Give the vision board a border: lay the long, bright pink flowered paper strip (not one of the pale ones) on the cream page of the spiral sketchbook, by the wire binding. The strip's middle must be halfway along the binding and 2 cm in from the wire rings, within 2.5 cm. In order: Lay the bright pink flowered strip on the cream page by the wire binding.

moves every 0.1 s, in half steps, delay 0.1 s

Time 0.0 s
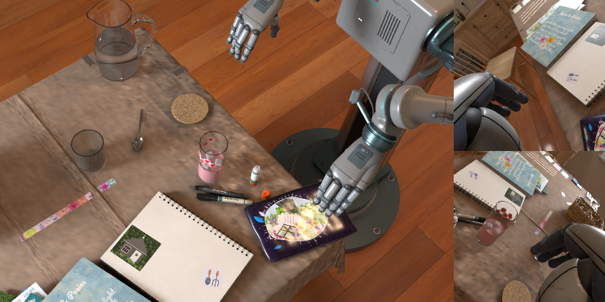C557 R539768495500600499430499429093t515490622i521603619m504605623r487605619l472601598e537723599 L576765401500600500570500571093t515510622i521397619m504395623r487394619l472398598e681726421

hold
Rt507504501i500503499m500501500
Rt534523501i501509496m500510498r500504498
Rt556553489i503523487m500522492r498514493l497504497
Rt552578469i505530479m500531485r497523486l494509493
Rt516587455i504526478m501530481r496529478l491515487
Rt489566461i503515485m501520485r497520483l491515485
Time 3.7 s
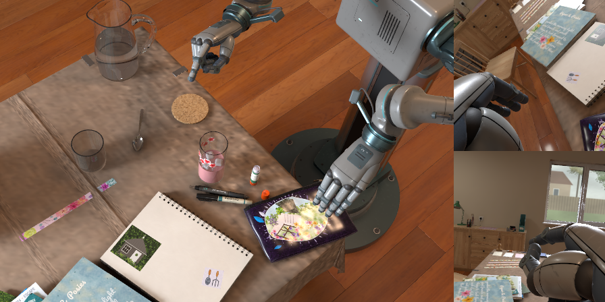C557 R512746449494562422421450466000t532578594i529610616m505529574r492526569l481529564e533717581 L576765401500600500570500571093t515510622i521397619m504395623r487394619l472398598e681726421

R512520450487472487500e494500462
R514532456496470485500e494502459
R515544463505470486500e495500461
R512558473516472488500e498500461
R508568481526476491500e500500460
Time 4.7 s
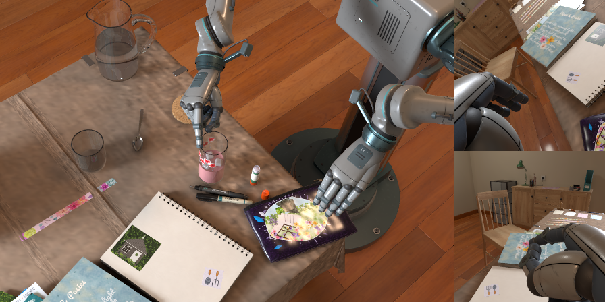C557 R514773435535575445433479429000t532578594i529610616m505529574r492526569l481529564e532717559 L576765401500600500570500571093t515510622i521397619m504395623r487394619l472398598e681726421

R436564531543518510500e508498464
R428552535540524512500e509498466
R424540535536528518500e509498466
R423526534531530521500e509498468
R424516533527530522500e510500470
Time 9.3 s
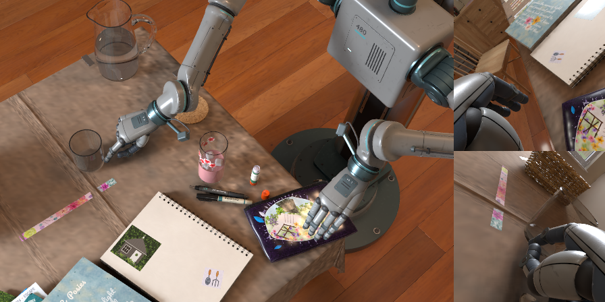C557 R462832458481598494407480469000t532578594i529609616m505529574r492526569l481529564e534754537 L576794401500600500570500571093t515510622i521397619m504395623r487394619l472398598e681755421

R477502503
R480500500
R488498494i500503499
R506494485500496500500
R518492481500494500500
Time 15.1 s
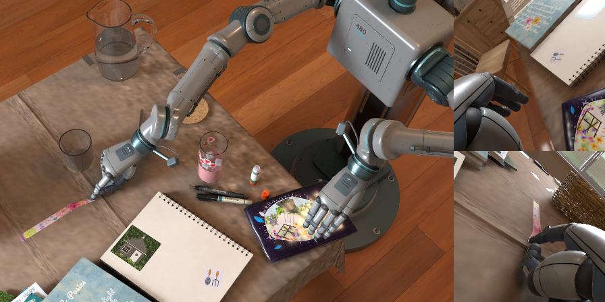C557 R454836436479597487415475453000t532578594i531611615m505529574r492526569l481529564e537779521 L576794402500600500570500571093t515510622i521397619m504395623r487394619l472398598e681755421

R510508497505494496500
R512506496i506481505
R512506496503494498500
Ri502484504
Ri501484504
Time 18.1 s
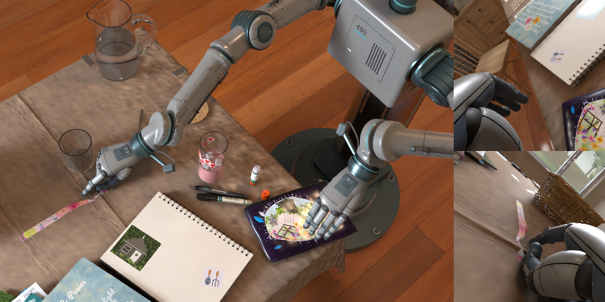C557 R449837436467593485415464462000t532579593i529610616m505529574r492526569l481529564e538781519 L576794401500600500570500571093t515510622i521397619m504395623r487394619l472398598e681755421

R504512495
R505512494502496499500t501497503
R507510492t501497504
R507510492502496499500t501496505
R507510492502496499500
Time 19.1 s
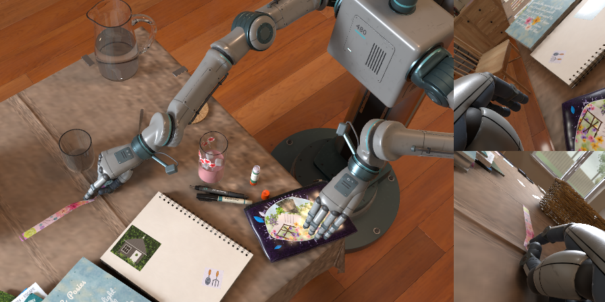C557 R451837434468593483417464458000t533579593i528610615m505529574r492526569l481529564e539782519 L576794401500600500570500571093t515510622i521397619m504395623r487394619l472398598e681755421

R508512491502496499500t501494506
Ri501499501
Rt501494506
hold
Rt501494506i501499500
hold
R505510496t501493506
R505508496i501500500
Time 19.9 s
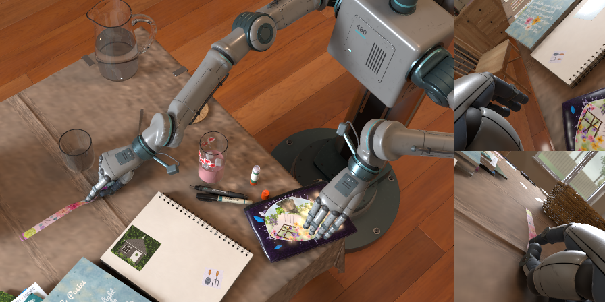C557 R451837433468593482418463457000t533579594i529610616m505529574r492526569l481529564e539782519 L576794401500600500570500571093t515510622i521397619m504395623r487394619l472398598e681755421

R505506496
R505504496
R503502498501498502500
R505502496t501496504i499500500
R505500496502496499500
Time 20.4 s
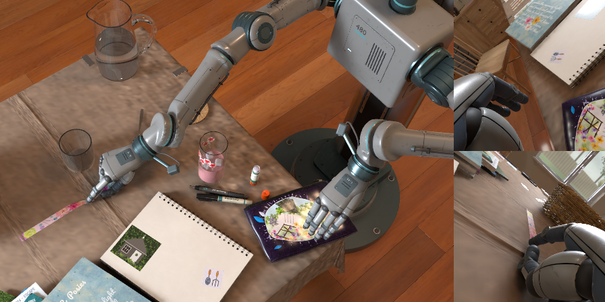C557 R452836432468593482418463456000t533576596i530610616m505529574r492526569l481529564e539781519 L576794401500600500570500571093t515510622i521397619m504395623r487394619l472398598e681755421

R504498495t501498503
R502496496500498500500
R503496498500498500500t500499501
R503494498500498500500t500501499
R500492497500498500500t499504496
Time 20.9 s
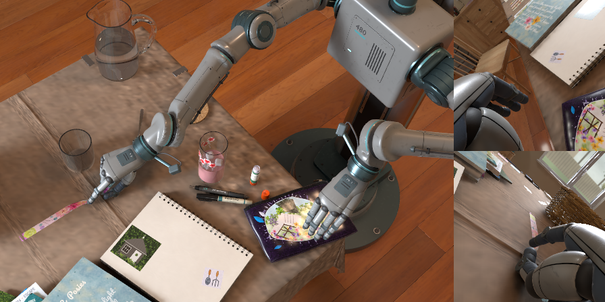C557 R453836431469593482419464454000t534573599i529610616m505529574r492526569l481529564e539780519 L576794401500600500570500571093t515510622i521397619m504395623r487394619l472398598e681755421

R500492497t499504496
R502492499t499503496
R502492499
R502492499t500501499
hold
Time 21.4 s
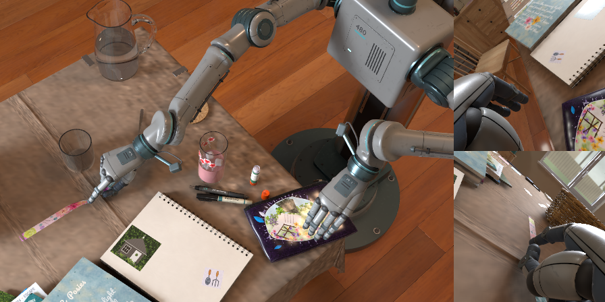C557 R453833431469593482419464453000t533577595i529610616m505529574r492526569l481529564e539779519 L576794401500600500570500571093t515510622i521397619m504395623r487394619l472398598e681755421

hold
hold
R506500505504498495500
R513502507507496487500
R517500509509494483500
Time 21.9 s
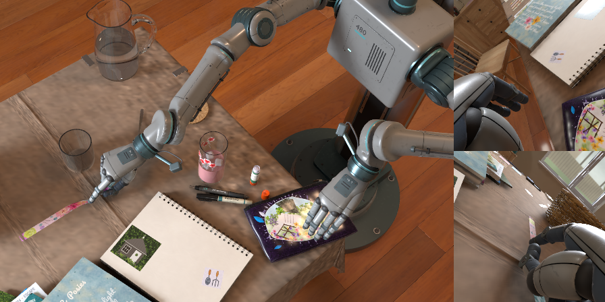C557 R454833431470594483419466452000t533578594i529610616m505529574r492526569l481529564e538778520 L576794401500600500570500571093t515510622i521397619m504395623r487394619l472398598e681755421

R517502509509494486500
R509506506506498491500
R504514502
R502520499
R500520500
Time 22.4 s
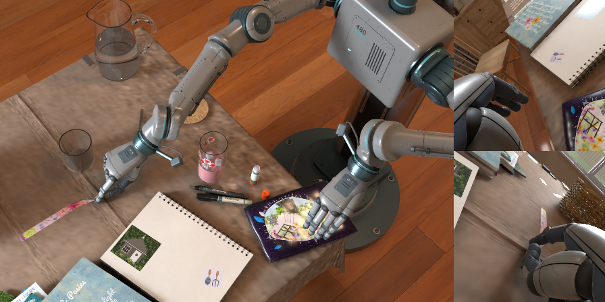C557 R458834433481597488417477448000t533578594i529610616m505529574r492526569l481529564e537778521 L576794401500600500570500571093t515510622i521397619m504395623r487394619l472398598e681755421

R501520502
R500524503
R488524517503506498500
R477520533503514498500i500497502
R468520544505518496500
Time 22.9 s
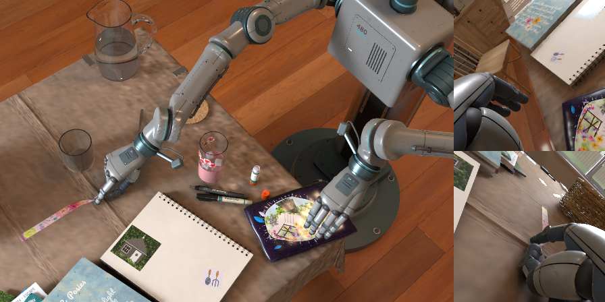C557 R457836433479597486417475450000t533578594i531613614m505529574r492526569l481529564e537779521 L576794401500600500570500571093t515510622i521397619m504395623r487394619l472398598e681755421

R466516544505518496500i496495503
R471502537506516495500e493508508
R483488523505514496500i488493505
R493476513503512498500i488493504 L497502500
R499468506i487494503 L503500500
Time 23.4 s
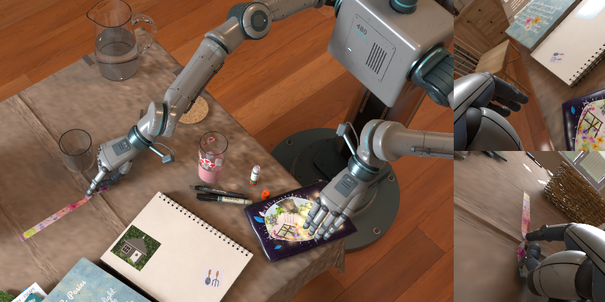C557 R452836440478597489412476458000t533578594i536613614m505529574r492526569l481529564e535777523 L575794401500600500570500571093t515510622i521397619m504395623r487394619l472398598e681754421

R503474500502506499500i497499500
Ri501502499
Ri504502499
R500502500
R503498500500498500500
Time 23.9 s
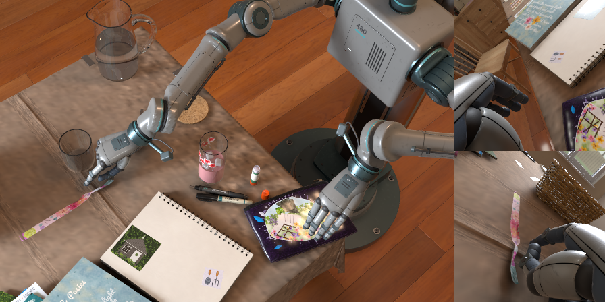C557 R451831441479597491410477462000t533578594i528609616m505529574r492526569l481529564e536775523 L576794401500600500570500571093t515510622i521397619m504395623r487394619l472398598e681754421

R506490498504492502500i500501500
R508482497510484503500
R512474493514476505500
R516470491516472505500
R517466492519470505500
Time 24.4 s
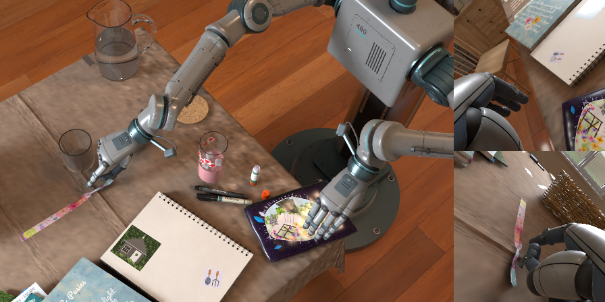C557 R453828440477597495416478451000t533578594i529611616m505529574r492526569l481529564e535772524 L576794401500600500570500571093t515510622i521397619m504395623r487394619l472398598e681754421

R518466491519470505500
R518466491518470507500
R517468492518472507500
R512476496514478505500
R508484497508484501500
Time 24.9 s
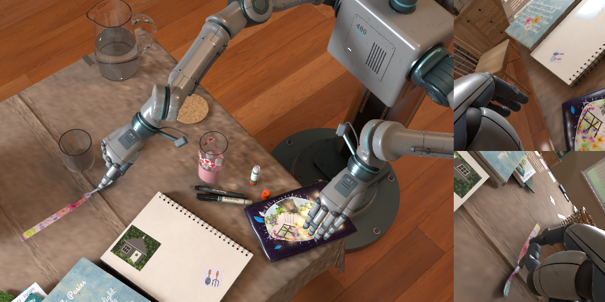C557 R458819438471596505434484427000t533578594i529611616m505529574r492526569l481529564e535768526 L576794401500600500570500571093t515510622i521397619m504395623r487394619l472398598e681754421

R503492498
R502498499501498502500
hold
R500500500500500500500
R498500501
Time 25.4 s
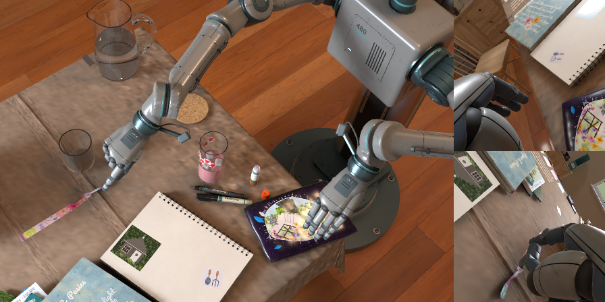C557 R459816437469595507440486421000t533578594i529611616m505529574r492526569l481529564e535767526 L576794401500600500570500571093t515510622i521397619m504395623r487394619l472398598e681754421

hold
hold
Rt499493507i498499500m500501501
Rt496470523i493497501m501502504r500501501
Rt491442529i490495502m501503507r500502504l501501502
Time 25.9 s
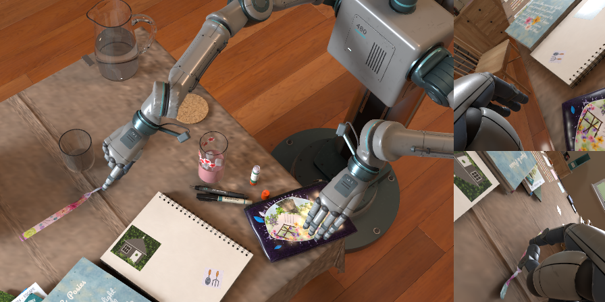C557 R459816437470595506440486421000t532575598i528610616m505529575r492526569l481529564e535767526 L576794401500600500570500571093t515510622i521397619m504395623r487394619l472398598e681754421

Rt487431521i491494502m501506510r500502504
Rt485438507i493495502m500504507r499503507l501503505
Rm500504506
Ri498499500r499502504
Rm500502502l501501502
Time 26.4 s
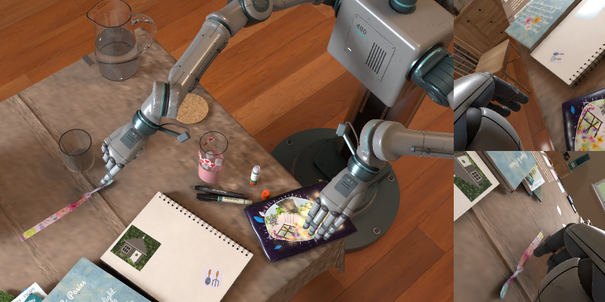C557 R459816438470595506440486421061t516494623i516603619m506535586r491530576l481531569e535767526 L576794401500600500570500571093t515510622i521397619m504395623r487394619l472398598e681754421

Rt500504499i500495501r500501501
R500502500502494503500t500511499i500489503l501501501
R499502498506488508500
R496502498509480511500t500511500
R498504497511474514500t500512500i500494501
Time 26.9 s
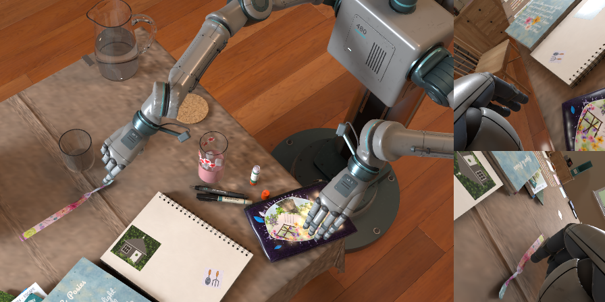C557 R459817437466594507445486417049t515501622i515593621m506536587r491531578l482532570e535767526 L576794401500600500570500571093t515510622i521397619m504395623r487394619l472398598e681754421

R499506498511474514500t500511500i500493501
R499506498512472516500t500508500i500493501e491508514
R497506500512472516500t500506500i499487501
R496506498511472514500
R496506498511472514500t500504500i500492500
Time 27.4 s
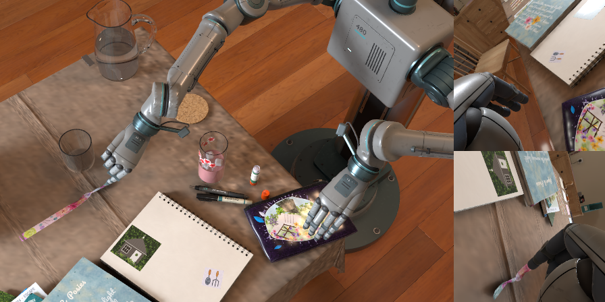C557 R457818437451587506470490405029t515514622i515581623m506536587r491531578l482532570e533769529 L576794401500600500570500571093t515510622i521397619m504395623r487394619l472398598e681755421

R496506501511474517500t500504500i500496500
R497506500511474517500t500505500i500495500
R496506498511474514500t500507500
R494508499509478511500t501501499i501495499
R492512499506486508500t502520494i503475495m500499497r500499497l501500498
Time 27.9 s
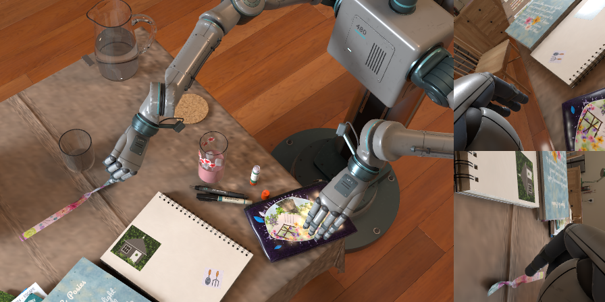C557 R456819436438578501495498400018t515522622i515572623m506536587r491531578l482532570e531770532 L576794401500600500570500571093t515510622i521397619m504395623r487394619l472398598e681755421

R492514499502492503500t501505499i501493500m500500499r500500499l501500500
R493514498501496502500t501519495i502483496m500499497r500499497l501499498
R490514497t499492503i499514502m500500502r500501501l500500502
R492514496
R492514496i498515502
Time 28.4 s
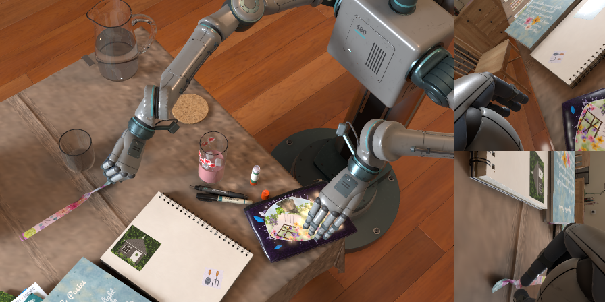C557 R453823436436577499501500400001t516533620i516561622m506536586r491531577l481532570e531775530 L576794401500600500570500571093t515510622i521397619m504395623r487394619l472398598e681755421

R492512496
R494510499
hold
hold
hold
R498510497500500503500
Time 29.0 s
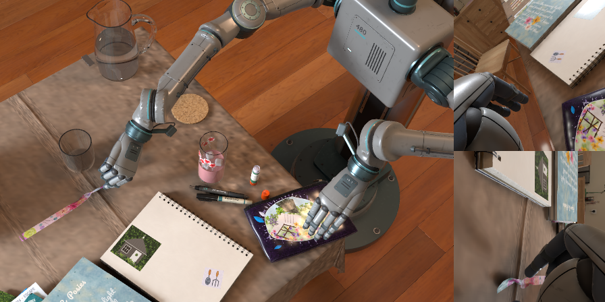C557 R452825435436577499500500400014t515524622i515571623m506536587r491532578l481532571e533778527 L576794401500600500570500571093t515510622i521397619m504395623r487394619l472398598e681755421

R495520496500500507500
R498522497
R499518498
R498514501
R500514500
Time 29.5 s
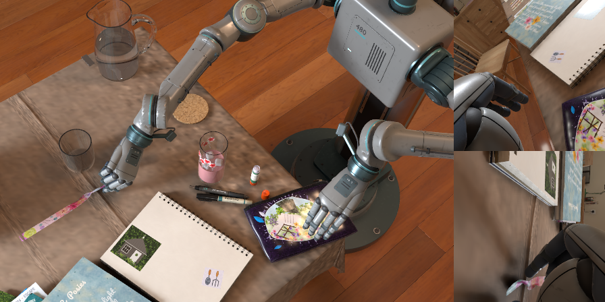C557 R451829435433574500500500400014t515524622i515571623m506536587r491532578l481532571e533781526 L576794401500600500570500571093t515510622i521397619m504395623r487394619l472398598e681755421

hold
hold
Rt502502500i500501500
R498506501t503518495i502485498m500499498r500499498l501500498
Rt506536485i506466489m500498496r500499496l502499496
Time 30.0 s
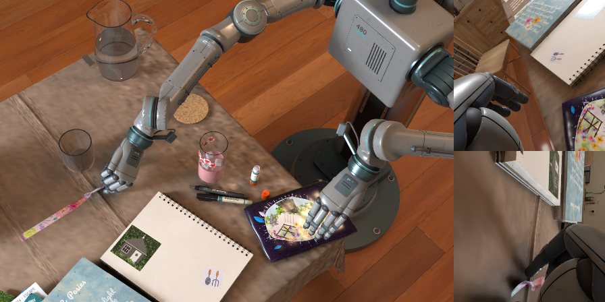C557 R451830435433574500500500400014t513525622i515571623m506536587r491532578l481532571e534781526 L576794401500600500570500571093t515510622i521397619m504395623r487394619l472398598e681755421

Rt509548469i510450473m500498496
Rt507537473i509458472m500498496r500499496l502500496
Rt506533476i509461474m500498496r500499496l502500496
Rt506533476m500498496r500499496l502500496
Rt506533475i509459472m500498496r500499496l501499496
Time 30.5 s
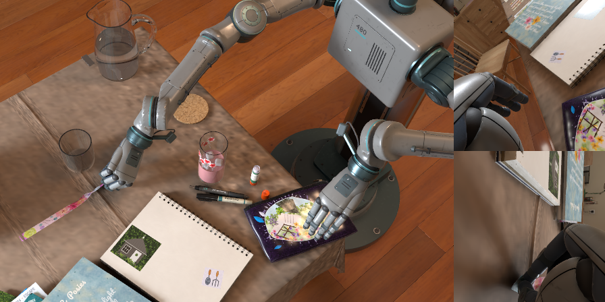C557 R451830435433574499500499400000t517545616i517556620m506535583r492530573l483531564e533781526 L576794401500600500570500571093t515510622i521397619m504395623r487394619l472398598e681755421

Rt507533475m501499496r500499496l501499496
Rt507534474i510458471m501499496r500499496l500500496
Rm501499496r500499496
Ri510457471m500499496r500499496
Rm500499496r500500496l500500498
Rt507534473i510456470m500499496r500500496
Ri511455469m500499496
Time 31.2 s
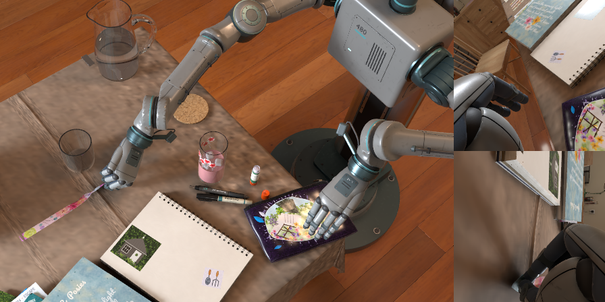C557 R451830435433574499500500400000t516547616i517557621m507535577r492529565l483531557e533781526 L576794401500600500570500571093t515510622i521397619m504395623r487394619l472398598e681755421

Rt507534473m500499496r500500497
Rm500499496
Rm500499496
Rt507534473
Rm500499497
hold
Rt507534472
hold
Ri511454468
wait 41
R499494498498502501500
R498484497497502500500
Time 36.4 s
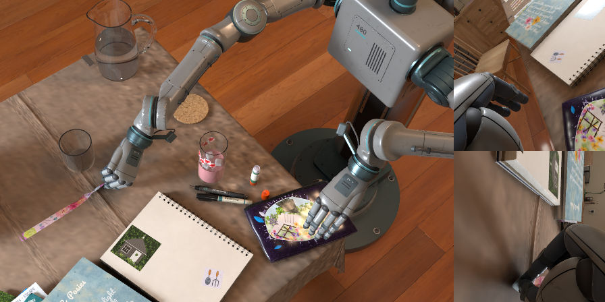C557 R451830435433574499500500400000t516547616i516558621m507533570r492528564l483531556e533781526 L576794401500600500570500571093t515510622i521397619m504395623r487394619l472398598e681755421

R496474495494504499500t507532475i510456471
R499470496494504499500t505526482i508462479m500499499r500500498l501501499
R499472496496504501500t503520488i506469485m500499498r500500497l501500498
R498472497494504499500t502513494i504476491
R496468495492504499500t502515494i504476490r500500499l500500501
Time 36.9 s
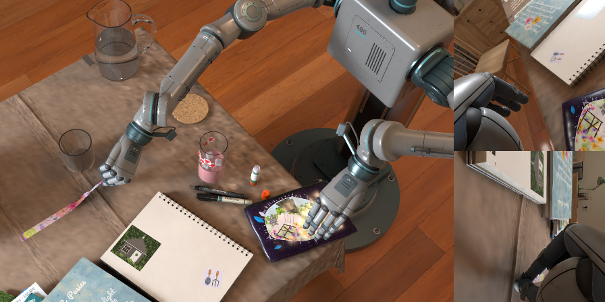C557 R451824434433574499497496400000t516548616i516558621m507532569r492528563l483531555e533778526 L576794401500600500570500571093t515510622i521397619m504395623r487394619l472398598e681755421

R496466495489506499500m500500501
R496462495486508495500t502517493i504474489
R495460494482508493500r499501500l501500502
R495458494482508493500m500500501
R497458492482508493500 L500500500
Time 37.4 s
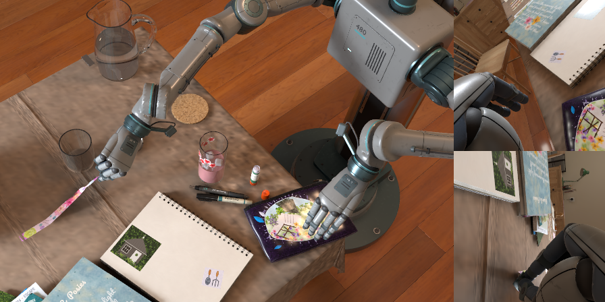C557 R450814432435576494491485402000t516549617i517559622m507532569r492528563l483531555e533774527 L576794401500600500570500571093t515510622i521397619m504395623r487394619l472398598e681755421

R497458492482508493500e500492507
R498458494482508493500r500500499e498490507
R499458496484508495500e498484507
R501454494485506494500
R502452496485504494500
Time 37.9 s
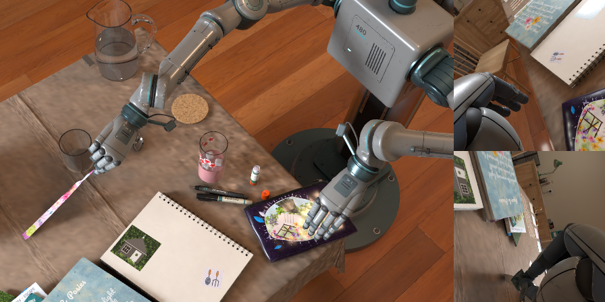C557 R449803430439578486482470406000t516549617i516560622m507533570r492529564l483531556e533771529 L576794401500600500570500571093t515510622i521397619m504395623r487394619l472398598e681755421

R502452496487504493500
R502456496487504493500
R502460496488504494500
R502476499492502496500
hold
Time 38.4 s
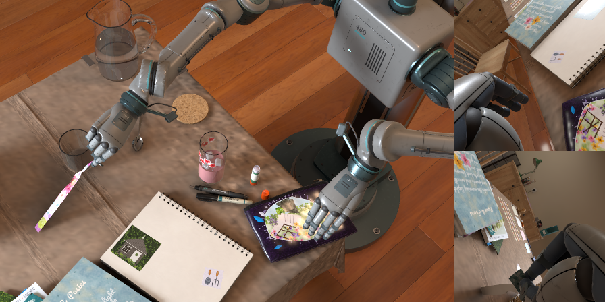C557 R450791429444580479477460411000t516549617i516560622m507533570r492529564l483531556e534767529 L576794401500600500570500571093t515510622i521397619m504395623r487394619l472398598e681755421

hold
R500500500
hold
R500498500
R500492500e498494501 L500492500e500490500
R500480500e498480501 L500478500e500476500
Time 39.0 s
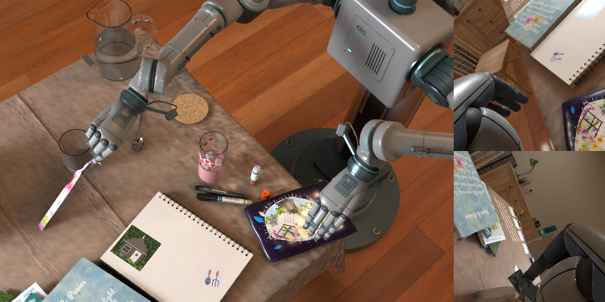C557 R450790429444580478476459412000t516549617i516560622m507533570r492529564l483531556e533766529 L576794401500600500570500571093t515510622i521397619m504395623r487394619l472398598e681755421

R500462500e500464500 L500462500e500464500
R500450500e502456499 L501452502e500456500
R502446499e502454499 L500446500e498452501
R500450500e502454499 L500450500e498454501
R498454501e502456499 L500456500e500456500
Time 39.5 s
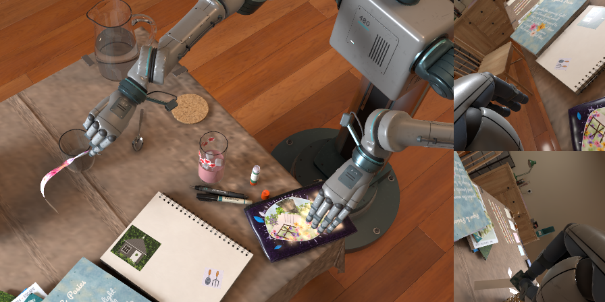C557 R450780429444580478476459412000t516549617i516560622m507533570r492529564l483531556e533757529 L576783401500600500570500571093t515510622i521397619m504395623r487394619l472398598e681745421

R500460500e500460500 L500460500e500460500
R500464500e498460501 L500462500e500460500
R500462500e500460500 L500462500e500460500
R500460500e500460500 L500460500e500460500
R500462500e500462500 L500462500e500462500
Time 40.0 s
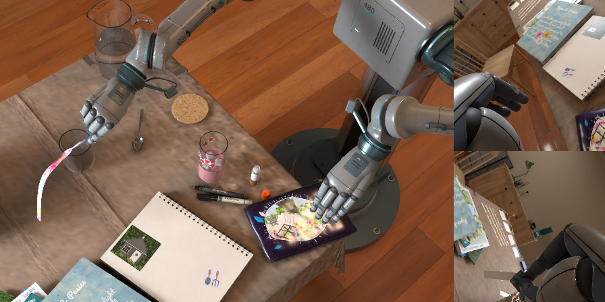C557 R450769429444580478476459412000t516549617i516560622m507533570r492529564l483531556e534746529 L576772401500600500570500571093t515510622i521397619m504395623r487394619l472398598e681734422

R500474500e497464502 L500474500e502466499
R500490500e497480502 L500490500e500482497
hold
hold
hold
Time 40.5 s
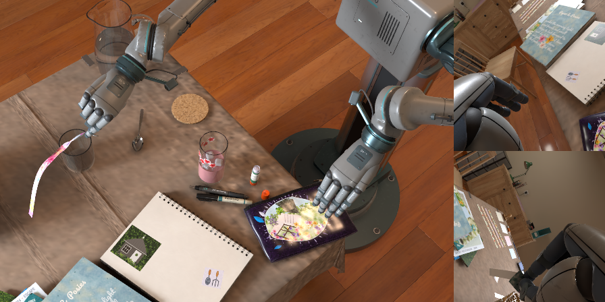C557 R450763429444580478476459412000t516549617i516560622m507533570r492529564l483531556e533739530 L576767401500600500570500571093t515510622i521397619m504395623r487394619l472398598e681727421

hold
hold
hold
hold
hold
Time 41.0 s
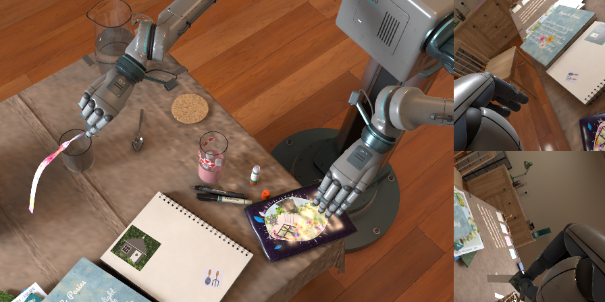C557 R450763429444580478476459412000t516549617i516560622m507533570r492529564l483531556e533739530 L576767401500600500570500571093t515510622i521397619m504395623r487394619l472398598e681727421

hold
hold
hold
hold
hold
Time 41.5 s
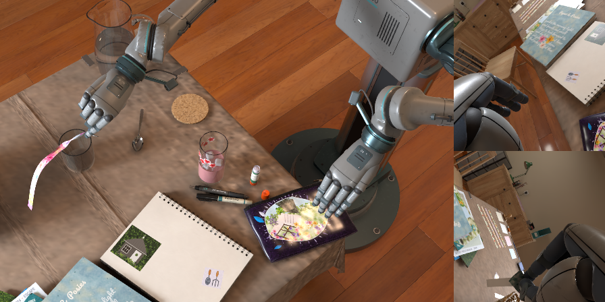C557 R450763429444580478476459412000t516549617i516560622m507533570r492529564l483531556e533739530 L576767401500600500570500571093t515510622i521397619m504395623r487394619l472398598e681727421

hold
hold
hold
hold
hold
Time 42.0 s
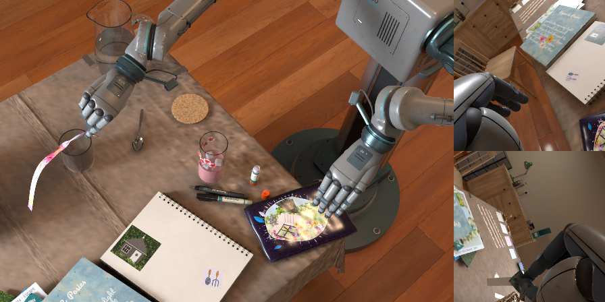C557 R450763429444580478476459412000t516549617i516560622m507533570r492529564l483531556e533739530 L576767401500600500570500571093t515510622i521397619m504395623r487394619l472398598e681727421

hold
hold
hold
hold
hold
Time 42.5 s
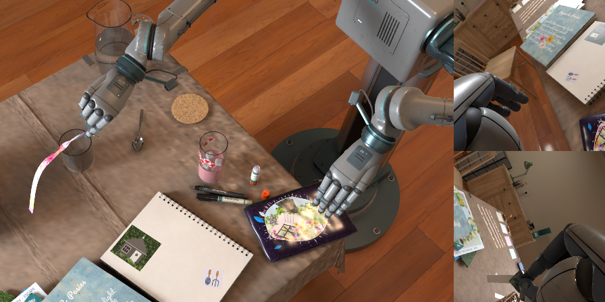C557 R450763429444580478476459412000t516549617i516560622m507533570r492529564l483531556e533739530 L576767401500600500570500571093t515510622i521397619m504395623r487394619l472398598e681727421

Re494514502
hold
Re494520505
hold
R504500499e495512504 L504500495
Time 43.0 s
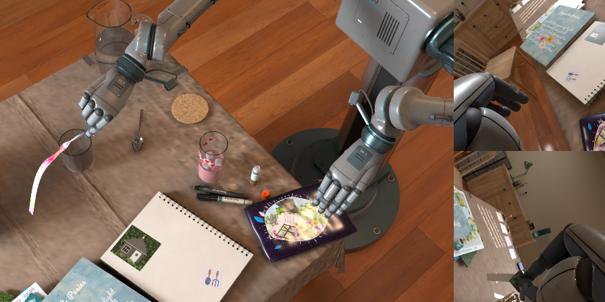C557 R450763429444580478476459412000t516549617i516560622m507533570r492529564l483531556e532742530 L576766401500600500570500571093t515510622i521397619m504395623r487394619l472398598e681727421

R524502495500506500500 L518502474498498501500
R545508493500512500500 L534504449495496504500
R564508491500516500500t503518490i506470487 L543506432494494505500
R573512490502520499500t504522487i507465483 L549506425494494505500
R577514489502522499500t505527482i509460478e504476505 L549506422494492505500e533556500
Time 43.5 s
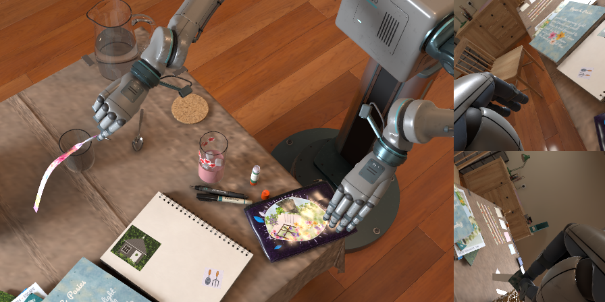C557 R459764428443580482470459414000t516549617i516560622m507533570r492529564l483531556e530738535 L581767392498600498568503573093t515510622i521397619m504395623r487394619l472398598e686733421

R579512488500520500500t506530478i510456473 L549506422492492506500
R579512488500520500500t507534473i511453468 L550508421492492506500
R580514486500522500500t508537469i512449463 L550506421494494505500
R582514485499524498500 L550506421494494505500
R577516486499524498500e522496463 L547508426492494503500
